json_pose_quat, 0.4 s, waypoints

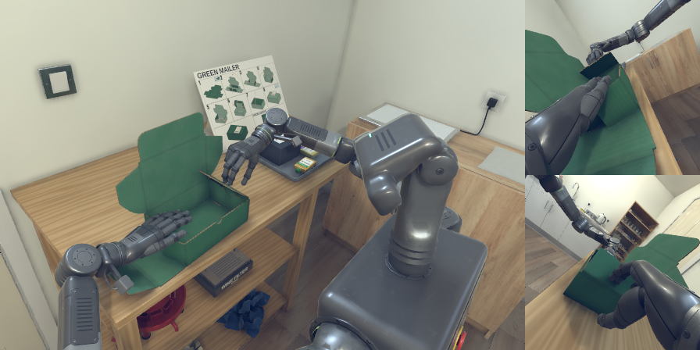R 560 -152 948, -3 50 -87, -5 87 50, 67, tips 15 5 125, 24 87 125, 6 88 125, -10 40 66, -21 39 60. L 527 113 867, -7 -55 -83, -13 83 -54, 27, tips 50 -106 74, 26 -143 97, 5 -153 103, -17 -145 97, -40 -123 84. Base. Camera 10 451 1531, 50 -66 -56, -75 -65 9
{"right": {"position": [0.560, -0.152, 0.948], "rotation": [0.007, 0.027, -0.966, -0.257], "gripper": 0.067, "thumb": [0.015, 0.005, 0.125], "index": [0.024, 0.087, 0.125], "middle": [0.006, 0.088, 0.125], "ring": [-0.010, 0.040, 0.066], "little": [-0.021, 0.039, 0.060]}, "left": {"position": [0.527, 0.113, 0.867], "rotation": [0.050, 0.054, -0.955, 0.288], "gripper": 0.027, "thumb": [0.050, -0.106, 0.074], "index": [0.026, -0.143, 0.097], "middle": [0.005, -0.153, 0.103], "ring": [-0.017, -0.145, 0.097], "little": [-0.040, -0.123, 0.084]}, "base": [0.000, 0.000, 0.000]}

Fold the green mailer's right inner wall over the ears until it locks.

{"right": {"position": [0.557, -0.102, 0.937], "gripper": 0.068, "thumb": [0.015, 0.006, 0.125], "index": [0.024, 0.088, 0.125], "ring": [-0.010, 0.040, 0.065], "little": [-0.021, 0.039, 0.059]}, "left": {"position": [0.525, 0.113, 0.857], "rotation": [0.052, 0.053, -0.957, 0.282], "gripper": 0.030, "thumb": [0.053, -0.102, 0.077], "middle": [0.005, -0.153, 0.102], "ring": [-0.017, -0.144, 0.097], "little": [-0.041, -0.121, 0.087]}}
